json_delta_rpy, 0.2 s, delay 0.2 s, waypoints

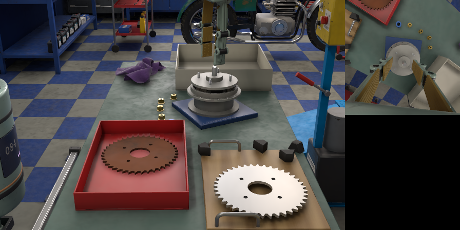R 704 197 199, -2 6 -100, -43 90 6, 66. Camera 635 -1069 561, -4 91 -41, 100 4 -1

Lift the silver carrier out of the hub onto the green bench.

{"arm": {"position": {"x": 7.9, "y": 17.6, "z": -3.0}, "rotation": {"roll": -3.7, "pitch": -1.0, "yaw": 2.1}}}
